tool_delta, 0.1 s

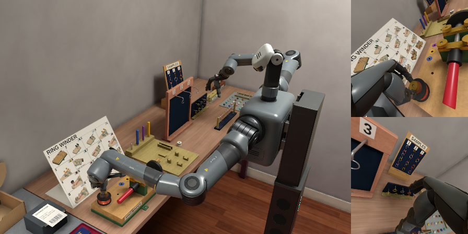R 268 853 1965, -1 100 0, -50 -1 87, 96, tips 17 -11 122, 29 104 124, 6 105 125, -13 40 67. L -276 968 1136, -1 100 3, 36 3 -93, 9, tips 17 -29 123, 25 -64 125, 6 -45 63, -14 -42 56. Base. Camera 1069, 2 47 88, 100 -4 0

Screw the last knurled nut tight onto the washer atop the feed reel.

R499500500500500500499t500500500i500500500m500500500r500500499 L505499499499502516491t506461481i497539477m500500501r500500500 B500500500
